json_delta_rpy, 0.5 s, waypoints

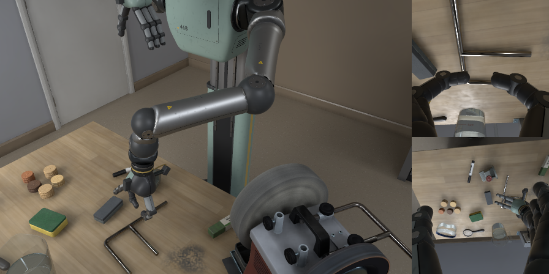R 412 12 507, 0 0 -100, 0 100 0, 126, tips 0 -75 145, 23 74 147, 0 74 147, -23 74 147. L 636 193 87, 17 -4 -99, 21 98 -1, 25, tips 0 22 129, 23 -103 129, 0 -21 130, -23 -103 129. Camera 1050 759 831, -64 -50 -58, -62 79 0

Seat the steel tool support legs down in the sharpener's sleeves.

{"right": {"position": {"x": -1.0, "y": 0.2, "z": 0.3}, "rotation": {"roll": 0.1, "pitch": -0.1, "yaw": 0.0}}, "left": {"position": {"x": 8.2, "y": -6.1, "z": -10.7}, "rotation": {"roll": 1.0, "pitch": 2.6, "yaw": 4.0}, "thumb": {"thumb_x": 0.0, "thumb_y": 0.0, "thumb_z": 0.1}, "index": {"index_x": 0.0, "index_y": 0.5, "index_z": 0.5}, "middle": {"middle_x": 0.0, "middle_y": 0.5, "middle_z": 0.4}, "ring": {"ring_x": 0.0, "ring_y": 0.6, "ring_z": 0.6}}}
